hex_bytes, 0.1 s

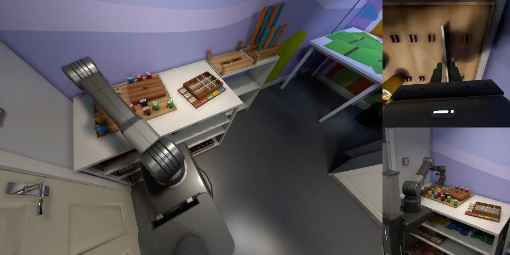R -605 680 696, 0 100 0, -50 0 86, 20. Base. Camera 720, 0 86 51, 100 0 0

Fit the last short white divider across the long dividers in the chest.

80080B818800800800D13800800800
